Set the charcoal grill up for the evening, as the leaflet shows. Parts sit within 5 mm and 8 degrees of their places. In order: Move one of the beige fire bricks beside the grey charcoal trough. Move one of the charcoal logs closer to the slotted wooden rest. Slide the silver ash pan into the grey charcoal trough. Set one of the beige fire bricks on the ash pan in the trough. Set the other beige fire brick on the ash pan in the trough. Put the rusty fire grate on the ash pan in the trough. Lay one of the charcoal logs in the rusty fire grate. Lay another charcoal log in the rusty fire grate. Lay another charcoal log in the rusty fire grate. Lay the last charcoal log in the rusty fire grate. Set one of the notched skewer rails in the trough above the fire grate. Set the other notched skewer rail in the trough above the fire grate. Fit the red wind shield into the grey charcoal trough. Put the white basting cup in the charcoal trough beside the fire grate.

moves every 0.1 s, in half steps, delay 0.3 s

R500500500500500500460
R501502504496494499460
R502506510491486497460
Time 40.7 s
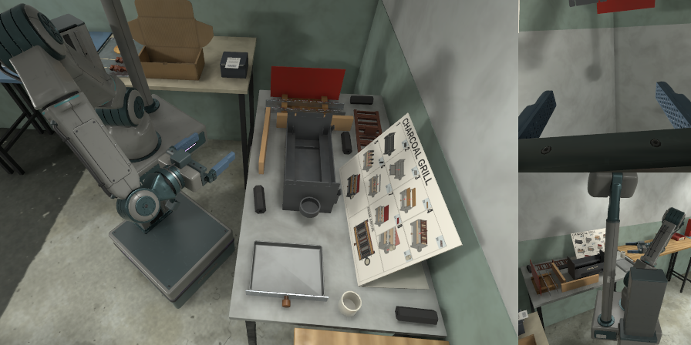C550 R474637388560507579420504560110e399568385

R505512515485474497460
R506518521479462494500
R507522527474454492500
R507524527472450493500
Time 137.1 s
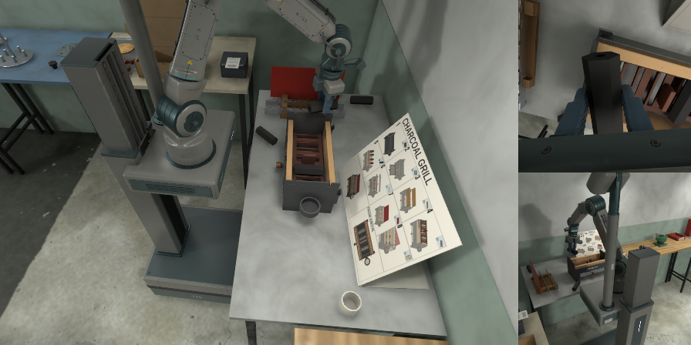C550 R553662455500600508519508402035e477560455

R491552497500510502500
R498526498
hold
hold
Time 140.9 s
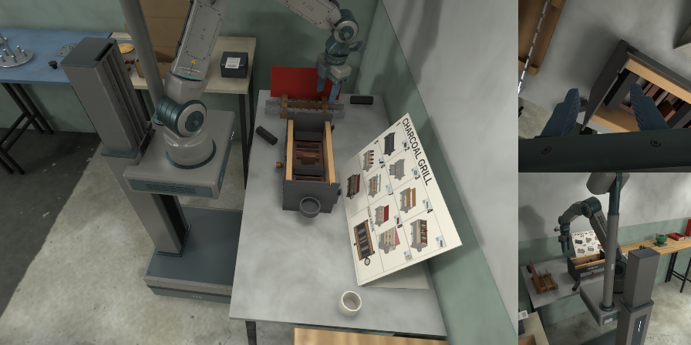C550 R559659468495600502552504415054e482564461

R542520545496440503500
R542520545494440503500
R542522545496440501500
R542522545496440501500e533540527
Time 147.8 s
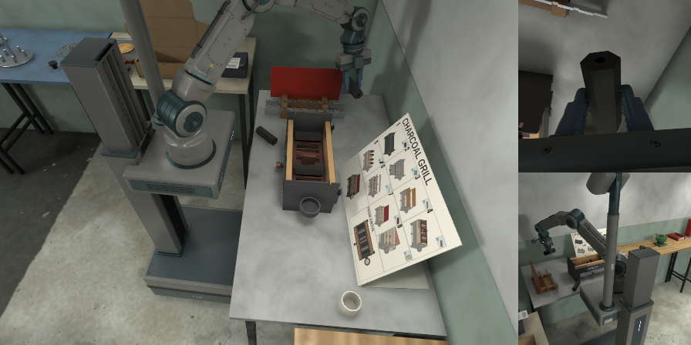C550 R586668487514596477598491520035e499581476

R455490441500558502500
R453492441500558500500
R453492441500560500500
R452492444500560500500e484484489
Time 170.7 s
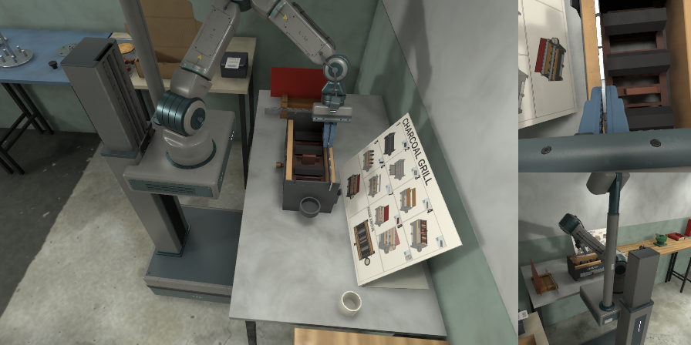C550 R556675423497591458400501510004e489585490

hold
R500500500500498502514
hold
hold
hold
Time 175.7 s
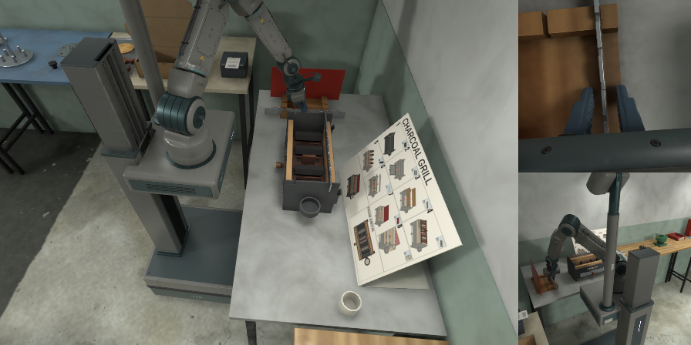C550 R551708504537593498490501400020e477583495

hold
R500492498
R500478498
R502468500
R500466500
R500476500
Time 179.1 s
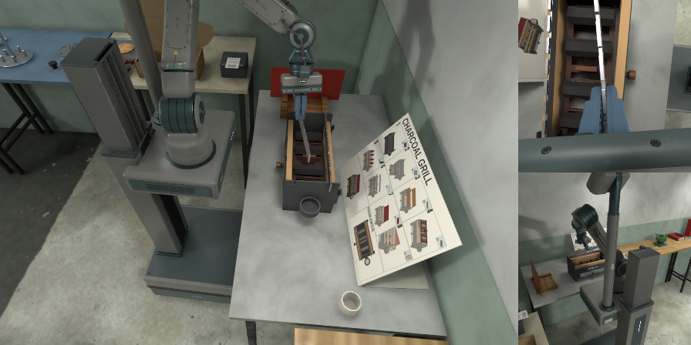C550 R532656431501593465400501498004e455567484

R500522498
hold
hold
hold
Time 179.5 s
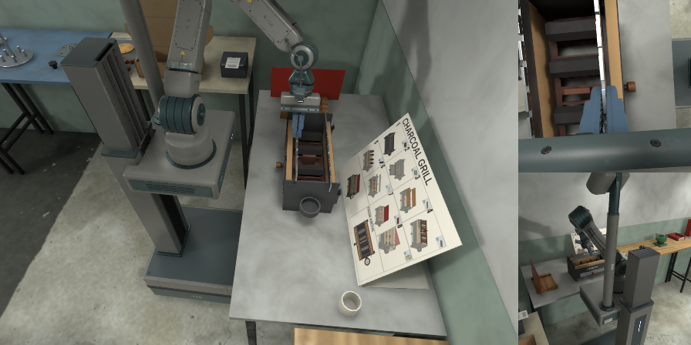C550 R531667426497593464400500510004e465571486

R498504500
R496510501
R498516500498500498500
R500516500
R500518500
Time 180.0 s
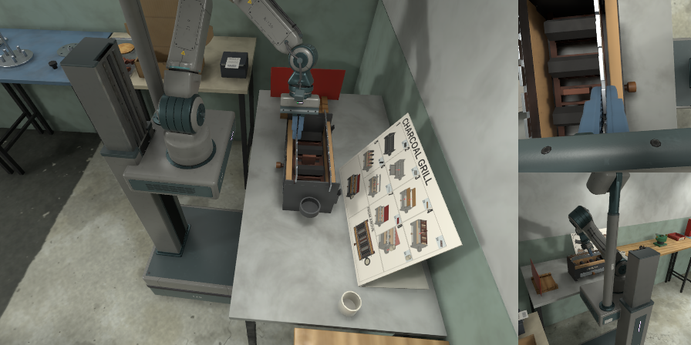C550 R531668426497593464400501509004e466571486

R500518500
R500518498
R498518498
R498514500
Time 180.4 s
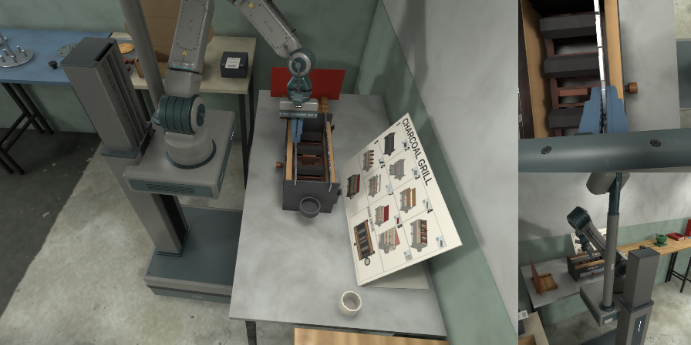C550 R530672426498593463400501509004e467572487

R500512500
hold
hold
hold
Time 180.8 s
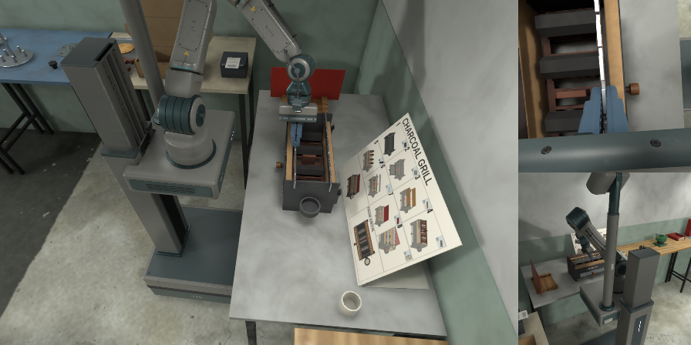C550 R530676426498593463400502510004e469573488

R500502500500500500514
hold
hold
hold
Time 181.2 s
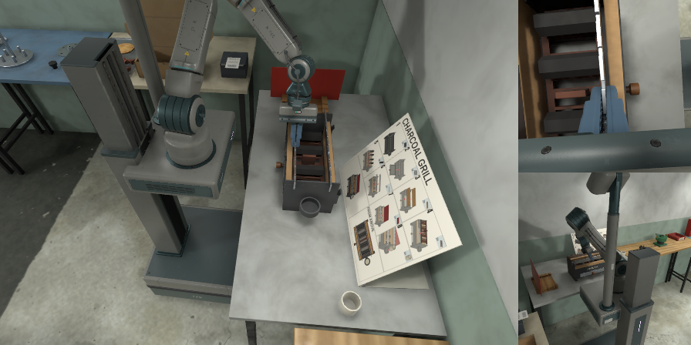C550 R530676426498593463400501510006e470574488

R500486500
R500462500
R498434513502494500500
R496416535502484502500
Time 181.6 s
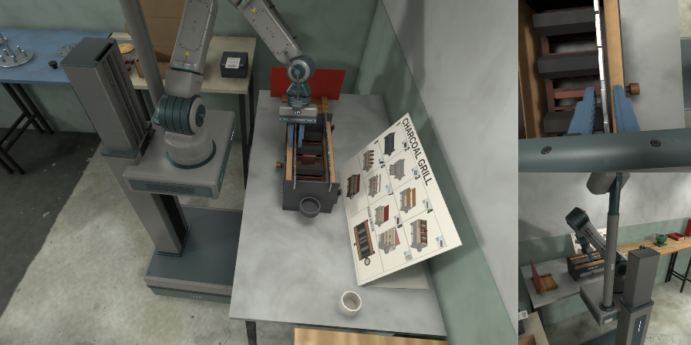C550 R530677426498593463400501510018e470574488

R492426572503470504500
R490458607503456504500
R490486630503446504508
R490498638503442504500
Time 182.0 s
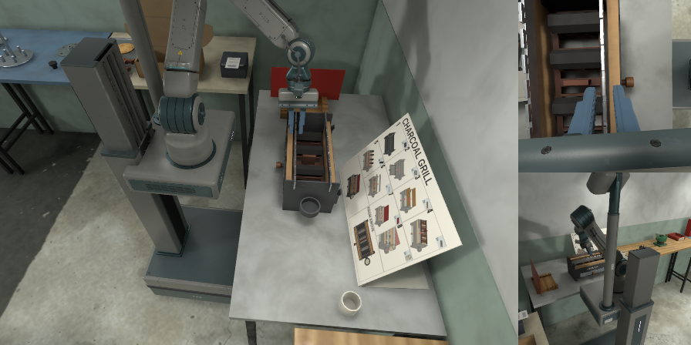C550 R530663430500593464400501502018e461570486

R488502640503440504500
R486502641505442503500
R488502640505442503500
R488500638505442505500
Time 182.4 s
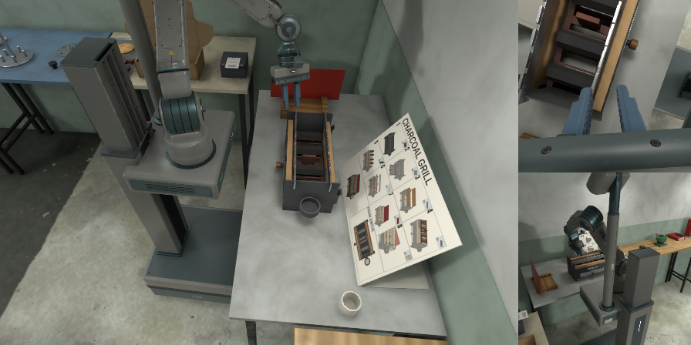C550 R528660456511594468406499465026e444567484

R488500640505442505500
R488500640505442503500
R486502641505442503500
R486500641505442503500e506508513
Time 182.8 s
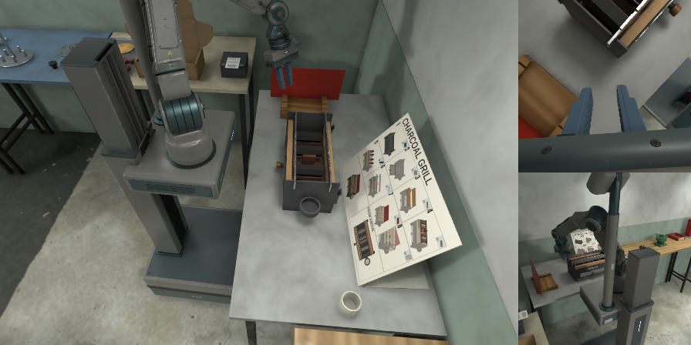C550 R526660485520595476428498431026e436566482

R487500636507444503500e511512518
R488500630505446503500e516514522
R488502608505456503500e518512519
R493500576503468504500e513510516
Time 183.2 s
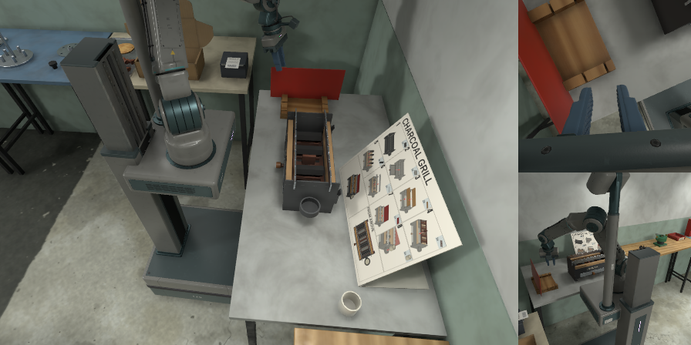C550 R523660513525596488461499408026e436567483

R497500541502482502500
R499500516
R501500504502498500500
hold
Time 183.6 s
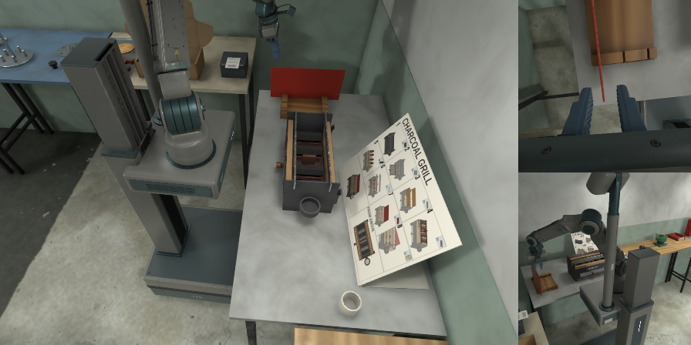C550 R521659533525597497489500401026e439570487

hold
R524506496499500496500
R548512496499500492500
R572520493500500490500
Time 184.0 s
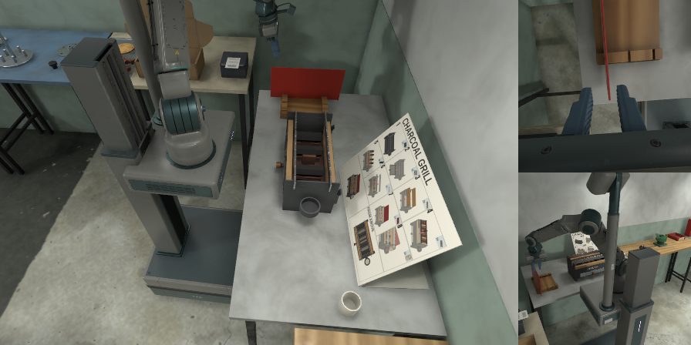C550 R521660534526597498491501400026e440570488

R582522494500500488500
R586522491500500488500
R586522493500500486500
R584526491500500486500
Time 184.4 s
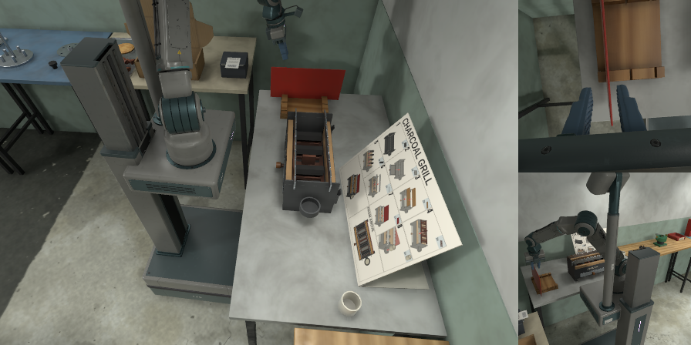C550 R531662533531595498491501400026e443572491

R578530492500500488500
R556538494501500492500
R532544496
R510546498500500498500e508524523
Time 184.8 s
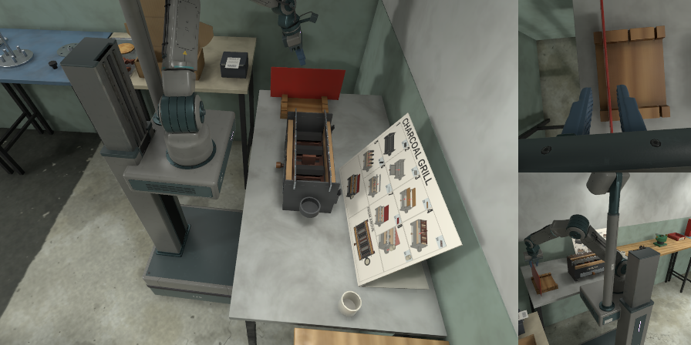C550 R549667532539592497490501400026e452578497

R502540500
R498532500
R500522500
R500512498
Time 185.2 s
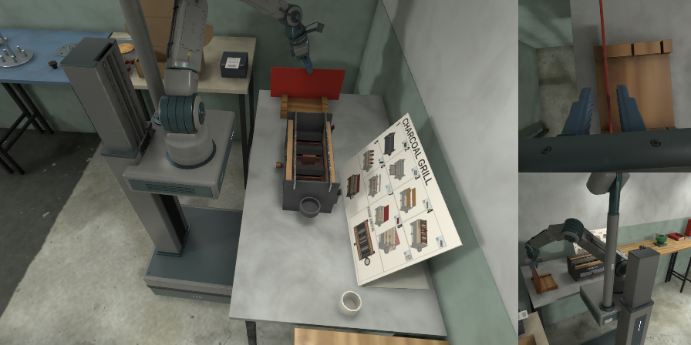C550 R555676531542591497490501400026e458583502

hold
hold
R500498500500500500474
hold
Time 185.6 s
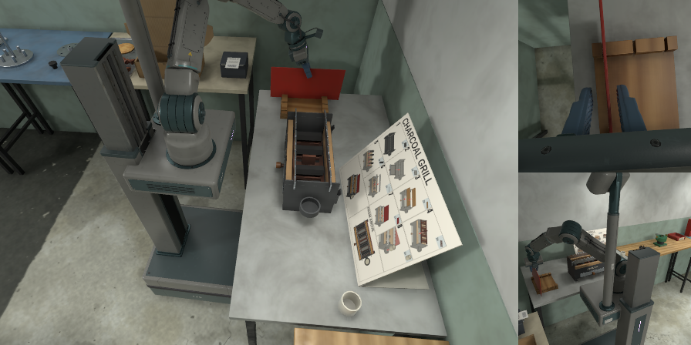C550 R555680531542591497490501400026e458585504

R500500500
hold
hold
hold
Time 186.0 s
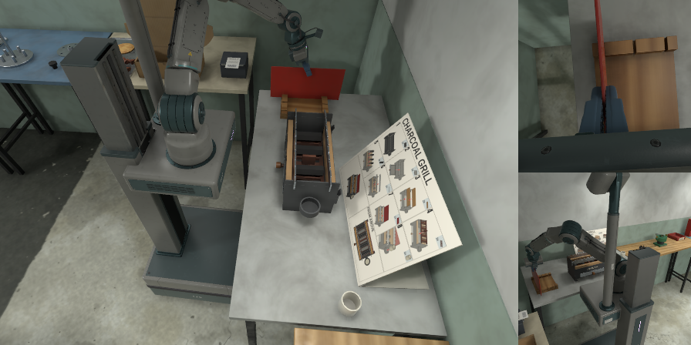C550 R555680531542591497490501400003e458585504

R500498500
R500486500
R500472500
R500464500
R498466498
R500478498
hold
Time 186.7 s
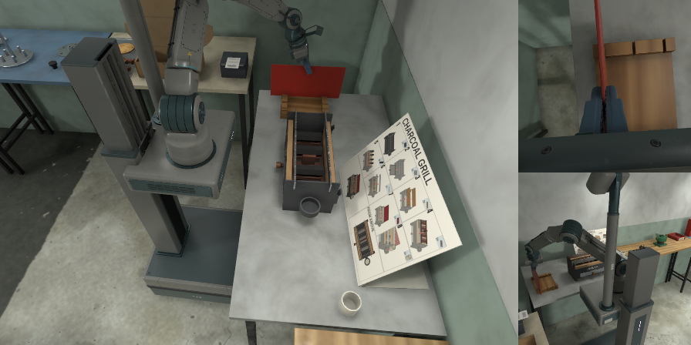C550 R555677531542591497490501400003e458585503

hold
R500498500
R500494500
R500476498
R500452490500504500500
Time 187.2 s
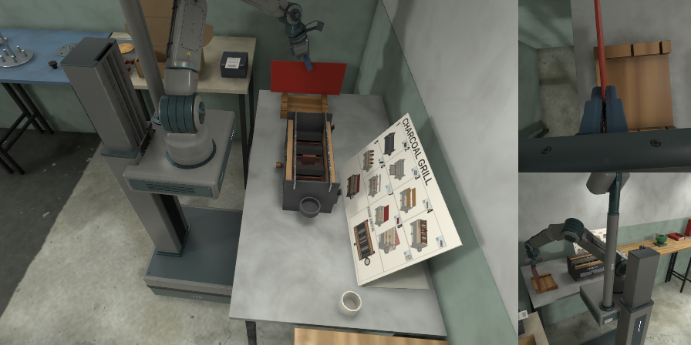C550 R555674531542591497490501400003e457583501

R502428465502514500500
R507418436502526500500
R510424407500538500500
R513436388500544500500e487482482
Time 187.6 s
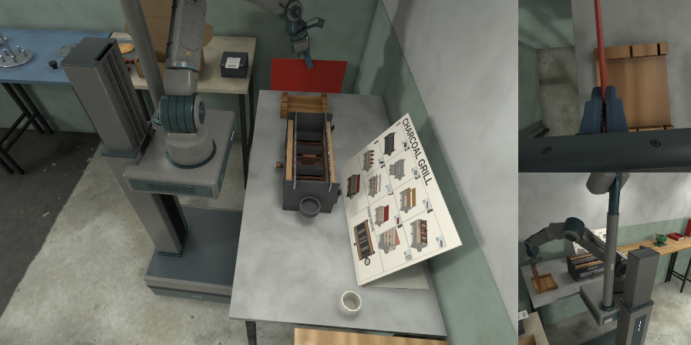C550 R555670531542591496489501401003e456581500

R514446382500548498500e491488485
R513446380500550498500e500488486
R513446378498550500500e507488484
R513444378500548500500e514490487
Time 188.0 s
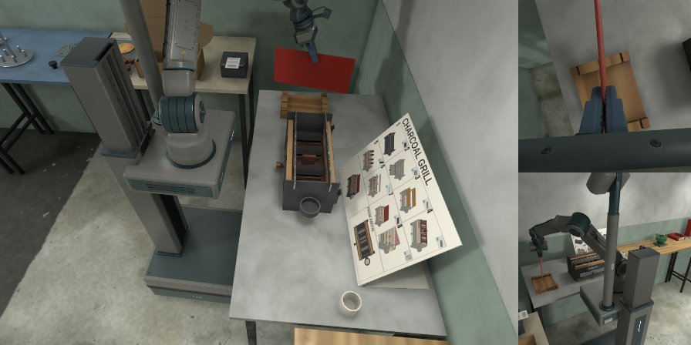C550 R556655514540591487466502406003e453575495

R511444378500548500500e518494489
R511444380500550500500e525494490
R511446380498550500500
R511446380498548500500
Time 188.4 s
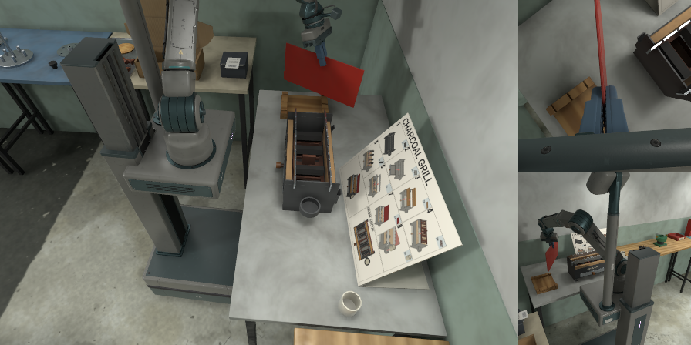C550 R559644489533591475436501423003e454573491

R511446380500548500500
R512444382500548498500
R512446382500550498500
R510454383500550500500
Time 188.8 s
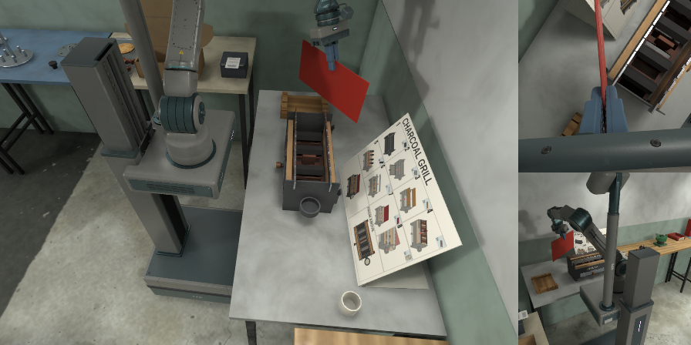C550 R561634465521591465414501449003e460572489

R510480381500550500500
R511512386498546500500
R508560415498534500500e565534501
R505594448500522500500
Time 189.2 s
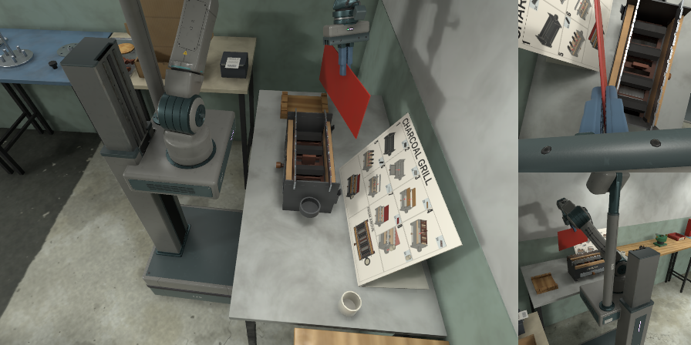C550 R563623441508591460402501482003e472572485

R500610480500510498500
R499602494
R498578500
R498550502
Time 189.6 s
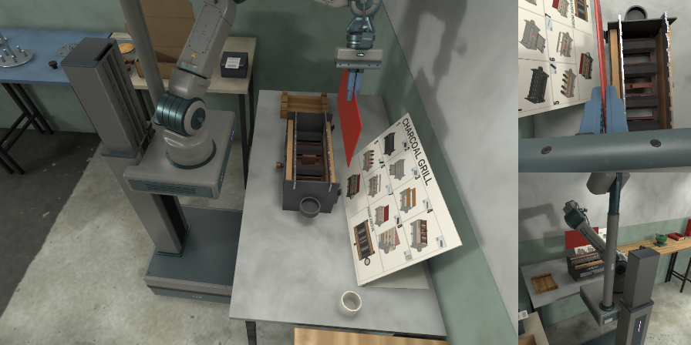C550 R564633422497591459400501508003e486578483

R500524502
hold
hold
hold
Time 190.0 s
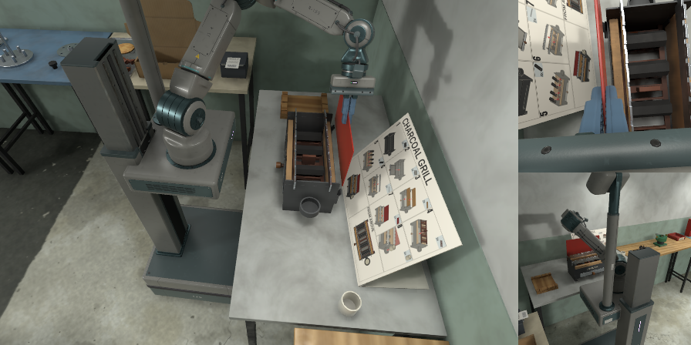C550 R564650421497591459400502510003e489582486

R495498497500500502500
R493500495498500502500
R493508495
R496516499
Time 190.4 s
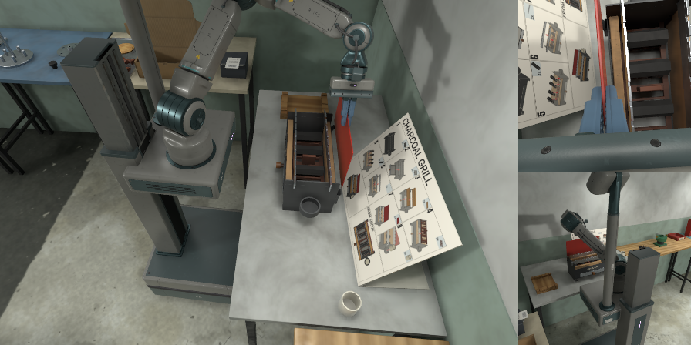C550 R564652422497591459400501509003e489583487

R498522500
R498522500
R498520500
R496518501
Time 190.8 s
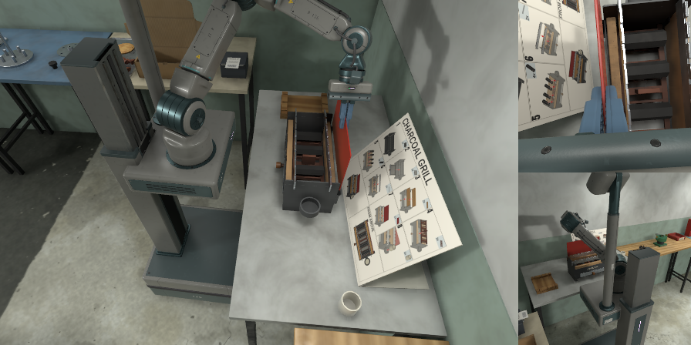C550 R563654421497591458400501509003e490583487

R496516501
R496516501
R498522500
R498530500
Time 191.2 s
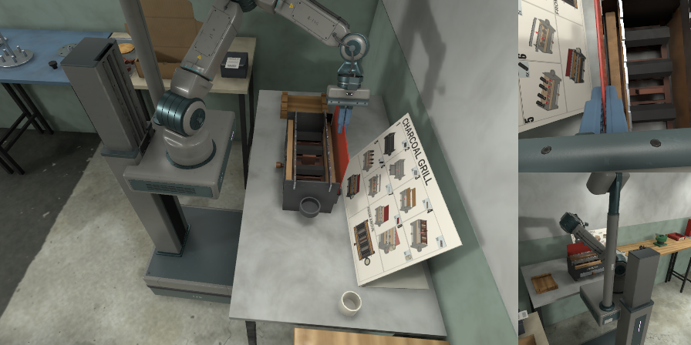C550 R563659421497591458400501509003e490584488

R500532500e512518508
R498528500
R498520500
R500512498
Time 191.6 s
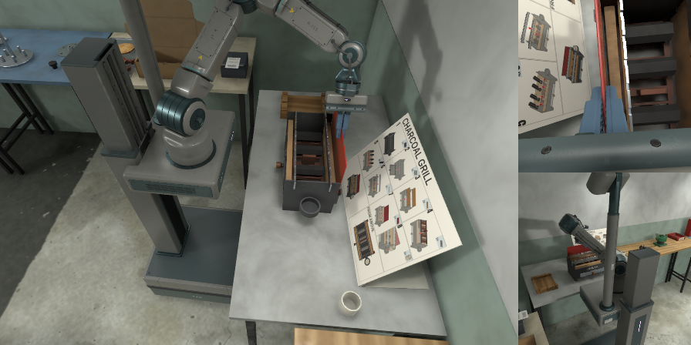C550 R563664421497591458400501510003e491586489

R500504498
hold
hold
R498500500500500500515
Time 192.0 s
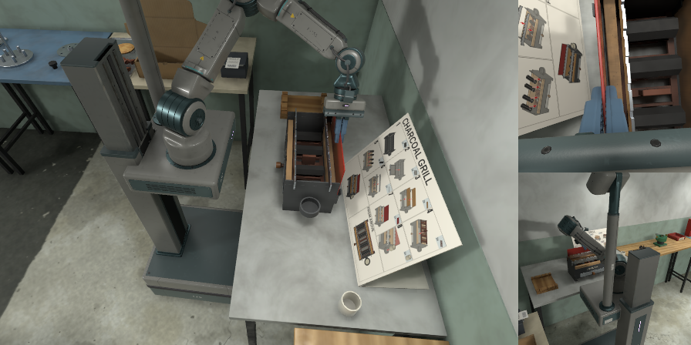C550 R563668421497591458400501510003e493588490

hold
hold
hold
R500496500
R500476500
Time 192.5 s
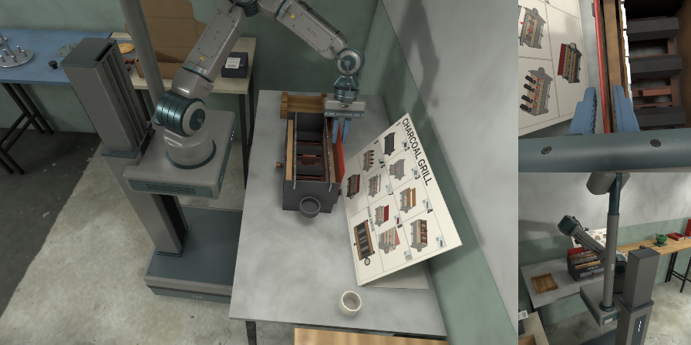C550 R563668421497591458400501510018e493588490

R500450498
R499422480500502500500
R496416456500506500500
R491452416502512500500
R488500386502514500540
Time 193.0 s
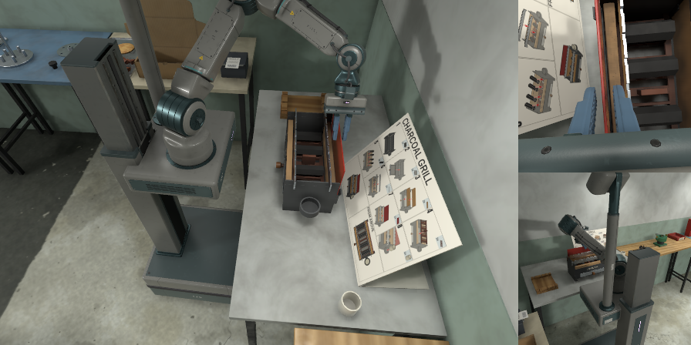C550 R563664421497591458400501509018e492586489

R487530370502516500540e565506444
R487536368502516500532e569514439
R485538371502516500500
R487538370502516500500
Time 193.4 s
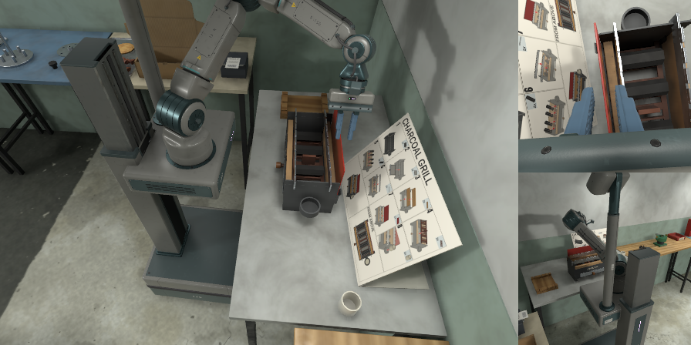C550 R561654406494591460401501516038e495582481

R487536370500516500500
R487536370500516500500
R487536370502516498500
R485536371502516498500
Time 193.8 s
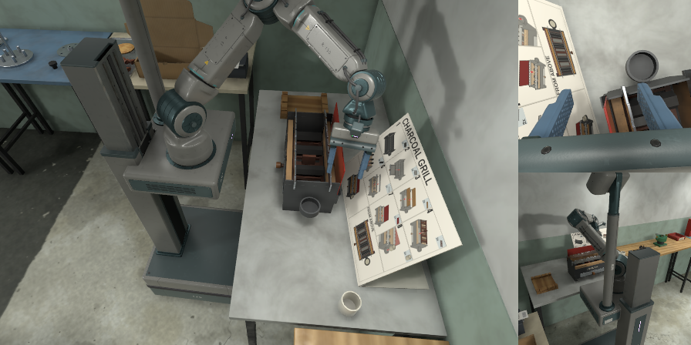C550 R558662380490592462404500527070e509585466

R485538371502516498500e551540400
R488540372502514500500
R497548377500514500500
R508560385500512498500
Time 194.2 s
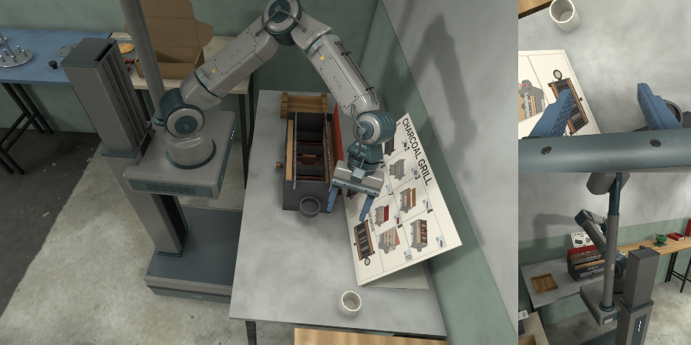C550 R555669353486592464408500538070e520590447

R525574410500510498500
R538580439500508498500
R539568469
R530548489
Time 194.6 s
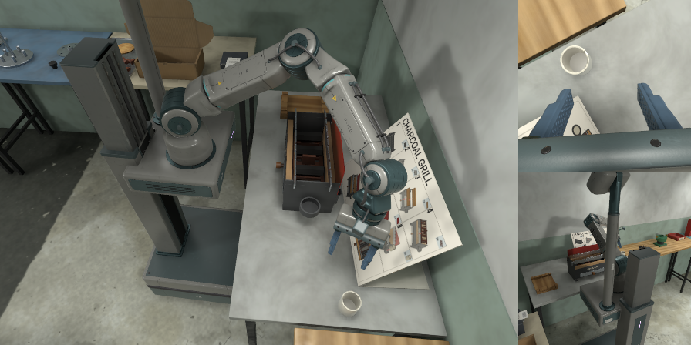C550 R554679328482593467412500548070e529601425

R516522499
R508508501
hold
hold
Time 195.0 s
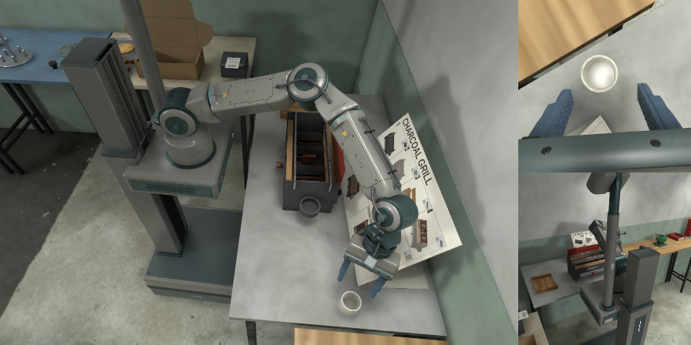C550 R561692319481593468414500551070e533614414

R492508487496500503500
R485520474493498505500
R485532470
R488534476496500501500
